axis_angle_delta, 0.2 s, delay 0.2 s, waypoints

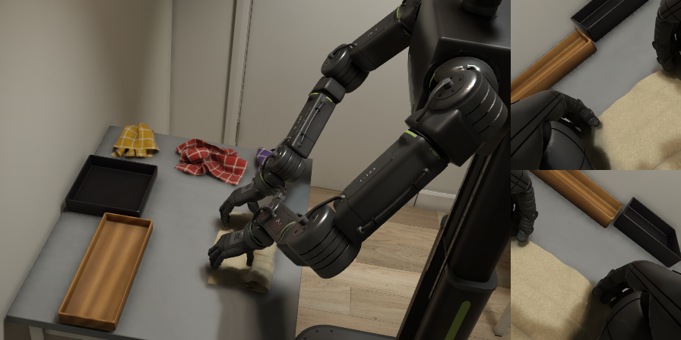R 421 -30 25, -6 13 -99, 100 1 -6, 60, tips 12 3 105, 18 75 105, 3 75 105, -11 76 102, -23 75 92. L 419 94 26, -6 -12 -99, -100 -1 6, 60, tips 13 -3 105, 18 -76 105, 3 -76 105, -11 -76 102, -23 -77 91. Base. Camera 336 1093 1111, 5 -78 -63, -98 -15 11

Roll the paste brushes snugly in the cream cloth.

right position: 0.3 -0.1 1.3; gripper: 6.3; thumb: 0.0 -0.2 0.0; index: 0.0 0.2 0.0; middle: 0.0 0.2 0.0; ring: 0.0 0.2 0.0; little: 0.0 0.4 -0.2
left position: 0.5 0.1 1.3; gripper: 6.3; thumb: 0.0 0.2 0.0; index: 0.0 -0.2 0.0; middle: 0.0 -0.2 0.0; ring: 0.0 -0.3 0.0; little: 0.0 -0.2 -0.1
base: 0.0 0.1 0.0
